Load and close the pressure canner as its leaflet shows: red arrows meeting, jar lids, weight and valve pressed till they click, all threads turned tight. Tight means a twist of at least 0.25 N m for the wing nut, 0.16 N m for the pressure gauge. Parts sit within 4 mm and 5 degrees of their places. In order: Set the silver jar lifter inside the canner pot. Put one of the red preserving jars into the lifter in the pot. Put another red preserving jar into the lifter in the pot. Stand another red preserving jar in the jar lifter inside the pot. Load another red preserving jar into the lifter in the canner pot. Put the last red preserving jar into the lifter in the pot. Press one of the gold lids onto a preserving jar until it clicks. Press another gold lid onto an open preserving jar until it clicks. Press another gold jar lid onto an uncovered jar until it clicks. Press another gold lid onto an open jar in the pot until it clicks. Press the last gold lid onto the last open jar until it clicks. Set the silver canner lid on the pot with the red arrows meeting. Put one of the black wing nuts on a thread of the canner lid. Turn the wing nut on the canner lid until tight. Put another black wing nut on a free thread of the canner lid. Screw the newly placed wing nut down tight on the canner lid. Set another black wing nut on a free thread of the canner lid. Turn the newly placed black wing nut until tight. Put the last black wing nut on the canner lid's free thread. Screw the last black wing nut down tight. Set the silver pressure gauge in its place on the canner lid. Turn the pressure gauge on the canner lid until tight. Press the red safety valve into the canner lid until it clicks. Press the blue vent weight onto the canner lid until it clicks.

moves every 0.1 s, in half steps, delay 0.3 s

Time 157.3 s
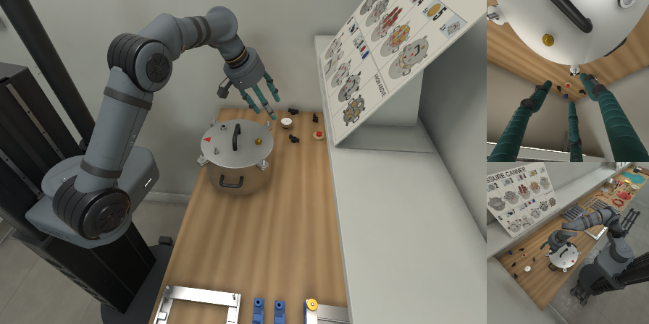C546 R519625431544588516415536539069e452557370

R547536483539580518500
R544538477537580518500
R540540470535582520500
R534546468533580524500
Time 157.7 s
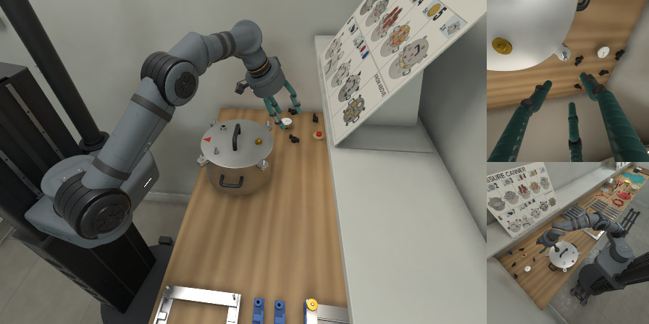C546 R532633431543589515456506589069e462567375

R528552466528578526500
R518558467524572526500
R508560474521562523500
R499558482517550521500
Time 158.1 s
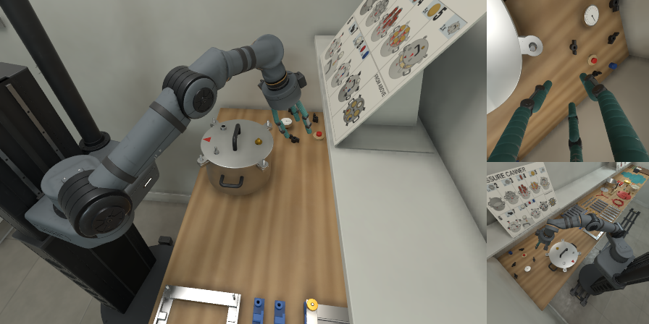C546 R541642425537592514517479596069e471575374

R495552490513538519500e518536493
R490542495509526517500e516530497
R492530499505518512500e512518501
R496514500e502510498
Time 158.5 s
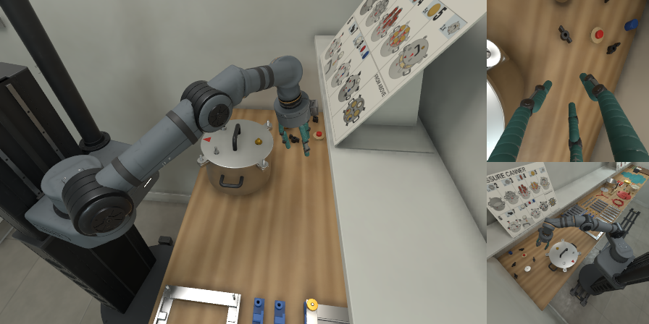C546 R543657418524596514568473569069e479585372

hold
hold
R500500500500500500500
B500501500
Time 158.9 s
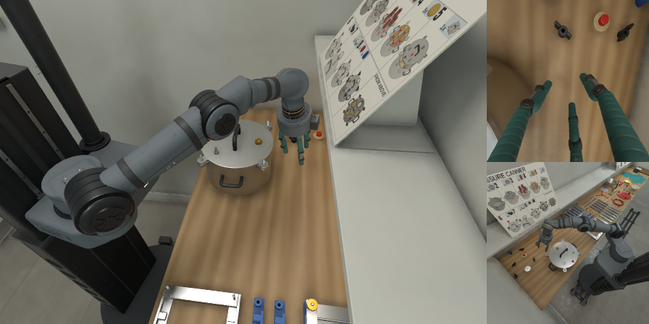C546 R541662418519597515577476560069e481588372

B498509500
B495522500
B492537501
B490547501
